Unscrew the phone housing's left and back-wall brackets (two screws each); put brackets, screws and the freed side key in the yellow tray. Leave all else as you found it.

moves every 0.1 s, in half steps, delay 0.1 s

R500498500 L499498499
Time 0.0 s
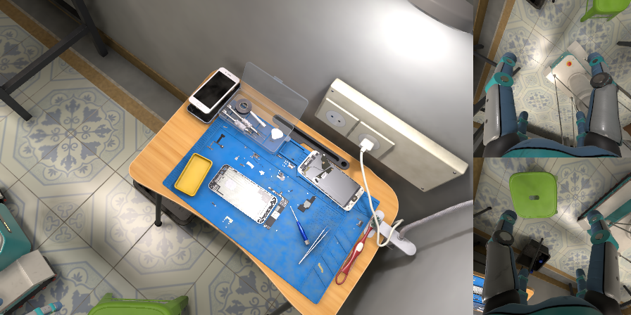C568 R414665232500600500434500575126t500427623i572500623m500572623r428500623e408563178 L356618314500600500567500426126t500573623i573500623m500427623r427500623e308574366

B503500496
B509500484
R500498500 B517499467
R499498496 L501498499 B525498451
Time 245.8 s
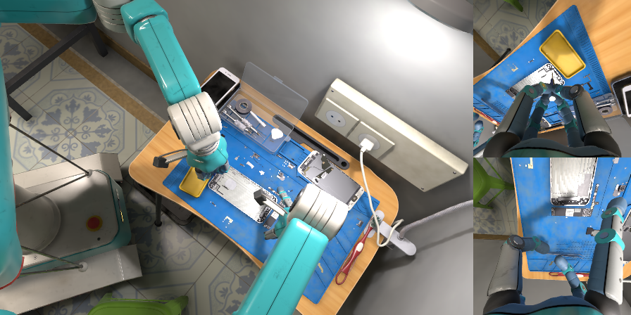C568 R534676278500600500599500517016t500485611i593500611m500514611r405500610e489616221 L493673313511599497410511541004t500508623i508500623m500491623r490500624e449620376

L500500500i488502493m499512493r513502493
L500502500i488502493m499512493r513502493
L500502500i488502493m499512493r513502493
Li488502493m499512493r513502493
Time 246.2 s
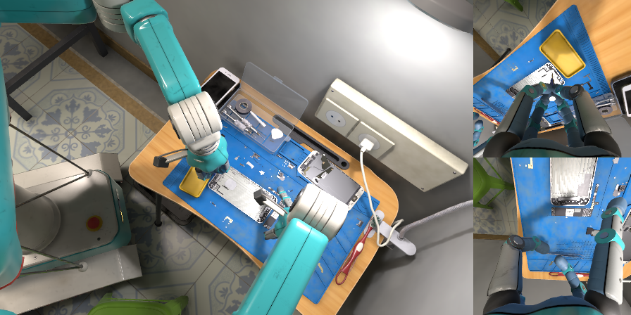C568 R534676278500600500599500517016t500485611i593500611m500514611r405500610e489616221 L493673313511599497410511541003t500508623i508500623m500491623r490500624e449620376

Li488502493m499512493r513502493
Li488502493m499512493r513502493
Li488502493m499512493r513502493
Li488502493m499512493r513502493
Li488502493m499512493r513502493
Li488502493m499512493r513502493
L499498499i488502493m499512493r513502493
L497498500499474501500i488502493m499512493r513502493
L497498500493426504500i488502493m499512493r513502493
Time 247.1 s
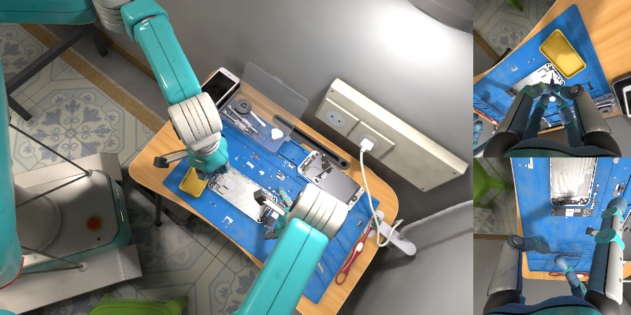C568 R534676278500600500599500517016t500485611i593500611m500514611r405500610e489616221 L493674313511599498409511540003t500508623i508500623m500491623r490500624e449620375

L499498501489394502500i488502493m499512493r513502493
L499498501489382502500i488502493m499513493r514502493
L497498500487380504500t500490495i486502492m499515492r515502492e500516500
L497498500487380504500t500489494i484502491m499516490r517502490
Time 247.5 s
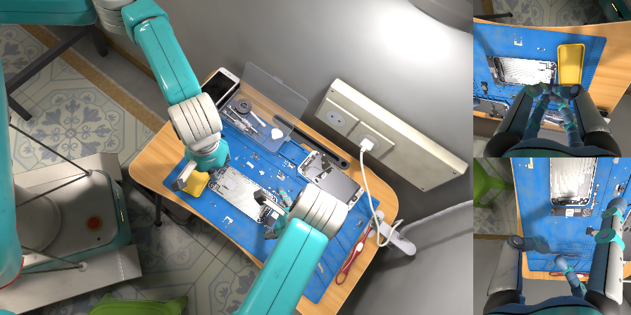C568 R534676278500600500599500517016t500485611i593500611m500514611r405500610e489616221 L493674313510599498407509465003t500508623i508500623m500491623r490500624e449621375

L497498500487380504500t500489493i484502490m499517489r518502489
L496498498487380504500i484502490m499517489r518502489
L496498498487380504500i484502490m499517489r517502489
L499496499489378502500i484502491m499517490r517502490
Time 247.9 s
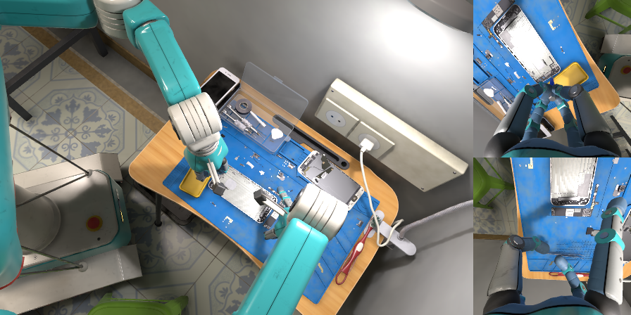C568 R534676278500600500599500517016t500485611i593500611m500514611r405500610e489617221 L492674313510599497468500405003t500508623i508500623m500492623r490500624e449624376

L499496499490378504500i484502490m499517490r517502490e497516494
L499496499487380504500i484502490m499517490r517502490
L499498499487380504500i484502490m499517490r517502490
L499498499487380504500i484502490m499517489r517502490
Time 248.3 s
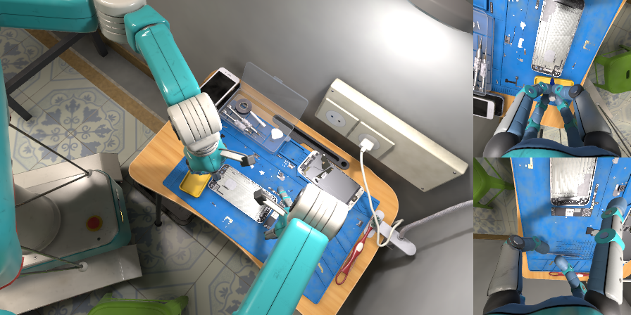C568 R534676278500600500599500517016t500485611i593500611m500514611r405500610e489616221 L492674313510599497554492416003t500508622i508500623m500492623r491500623e449627375

L500498497487380504500i484502490m499517489r517502490
L500496497487380504500i484502490m499517489r517502490
L500496497490380504500i484502490m499517489r517502490
L500496500488380505500i484502490m499517490r517502490e498522491
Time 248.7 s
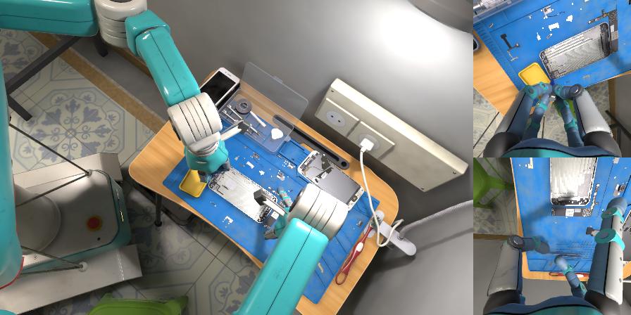C568 R534676278500600500599500517016t500485611i593500611m500514611r405500610e489616221 L493674313510599497599490489003t500508622i508500623m500492623r491500623e448629374

L500498500487380504500i484502490m499517490r517502490
L500498500487378504500i484502490m499517490r517502490
L500496500489378502500i484502490m499517489r517502490
L501498499489380502500i484502490m499517489r517502490
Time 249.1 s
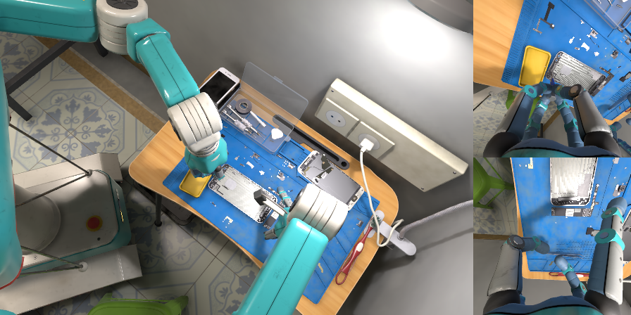C568 R534676278500600500599500517016t500485611i593500611m500514611r405500610e489616221 L493674313510599497570495571003t500508622i508500623m500492623r491500623e448633373

L500494500490406504500i484502490m499517489r517502490
L499486501494454503500i484502490m499517489r517502490
L499484501501512499500t500491495i486502492m499514492r515502492
L497490500509570498500t500493496i489502494m499512493r512502493
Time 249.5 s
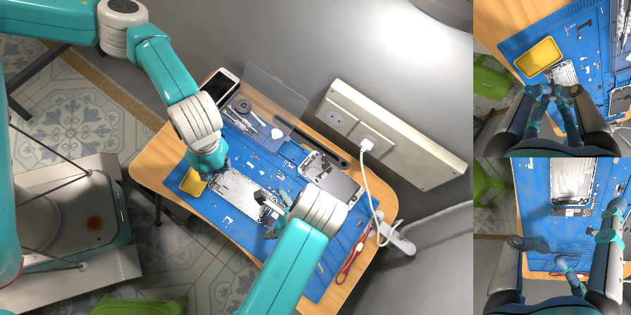C568 R534676278500600500599500517016t500485611i593500611m500514611r405500610e489616221 L493673313511599497526501597003t500508622i508500623m500492623r491500623e447636372

L496496498511604498500i489502494m499512493r513502493
L497498497511614498500t500492495i488502493m499513492r514502492
L497496500510614496500t500491495i486502492m499515492r515502492
L499496501512614495500t500490494i484502491m499516490r517502490
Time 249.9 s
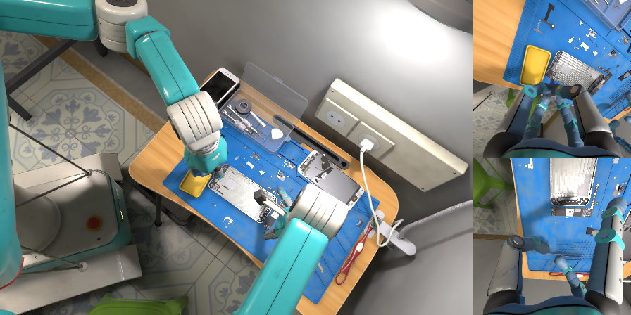C568 R534676278500600500599500517016t500485611i593500611m500514611r405500610e489616221 L493672312510599497584493554003t500509622i509500623m500492623r490500624e448632373

L499496501512616495500t500489494i484502490m499517490r518502490
L497498500513616496500i484502490m499517490r517502490
L497498503513616496500i484502490m499517490r517502490e500494503
L499496501511616498500i484502490m499517489r517502489
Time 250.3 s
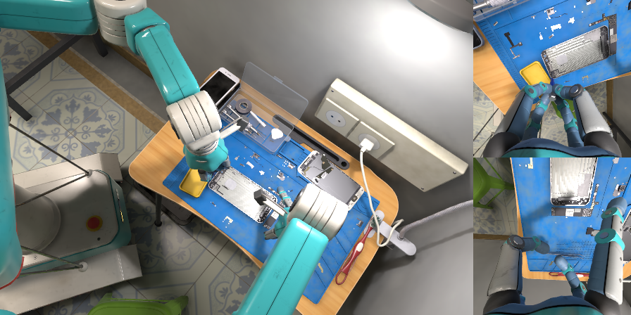C568 R534676278500600500599500517016t500485611i593500611m500514611r405500610e489616221 L492672313510599497595490472003t500508623i508500623m500492623r490500624e449628374

L499498501511616498500i484502490m499517489r517502489
L499498501512614495500i484502491m499517490r517502490
L499496501512614495500i484502490m499517490r517502490
L499496501510616496500i484502490m499517490r517502490
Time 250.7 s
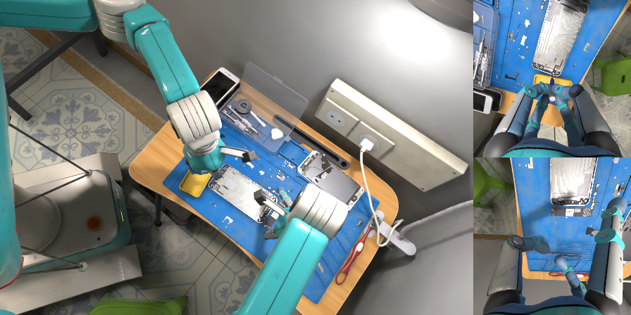C568 R534676278500600500599500517016t500485611i593500611m500514611r405500610e489616221 L492672313510599498542494409003t500508623i508500623m500492623r491500623e449626375

L500496500511616498500i484502490m499517490r517502490
L501498501513616496500i484502490m499517489r517502490
L500496500513616496500i484502490m499517489r517502490
L501496501510616496500i484502490m499517489r517502490
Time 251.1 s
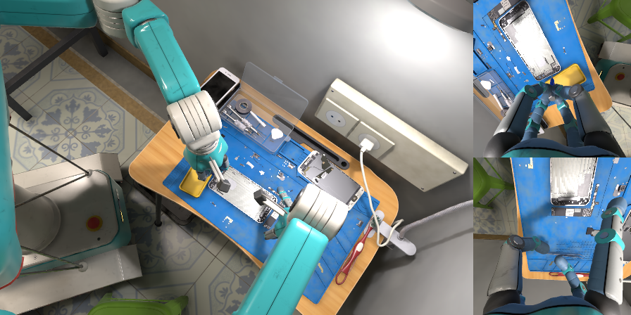C568 R534676278500600500599500517016t500485611i593500611m500514611r405500610e489616221 L492672313510599498459502409003t500508623i508500623m500492623r491500623e449623375

L500496500510614496500i484502490m499517490r517502490
L500496500513614496500i484502490m499517490r517502490
L500496500513616496500i484502490m499517490r517502490
L501498499513616496500i484502491m499517490r517502490
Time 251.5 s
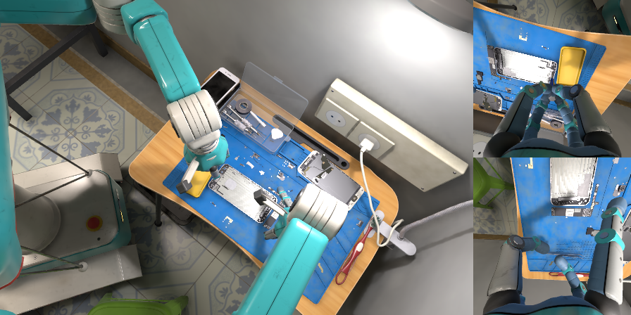C568 R534676278500600500599500517016t500485611i593500611m500514611r405500610e489616221 L493672314510599498405509471003t500508623i508500623m500492623r491500623e449621376

L501498499510602496500i484502491m499517490r517502490
L499496499509578498500i484502490m499517489r517502490
L499496499504548499500t500491495i486502492m499514492r515502492
L499496499501522499500t500492496i488502494m499512493r513502493
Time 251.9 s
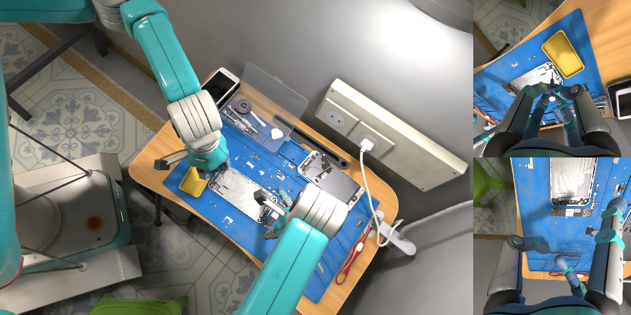C568 R534676278500600500599500517016t500485611i593500611m500514611r405500610e489616221 L493672313511599498408511537003t500508623i508500623m500492623r491500623e449619376

Li488502494m499512493r513502493
Li488502494m499512493r513502493
Li488502493m499512493r513502493
Li488502493m499512493r513502493
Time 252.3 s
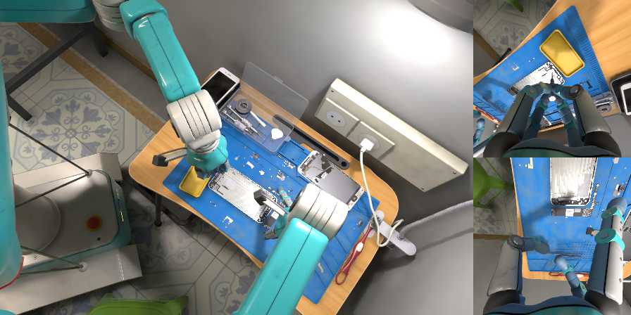C568 R534676278500600500599500517016t500485611i593500611m500514611r405500610e489616221 L493672313511599497410511542003t500509623i509500623m500491623r490500624e449619376

Li488502493m499512493r513502493
L499500499i488502493m499512493r513502493
L500504500i488502493m499512493r513502493
L500506500i488502493m499512493r513502493
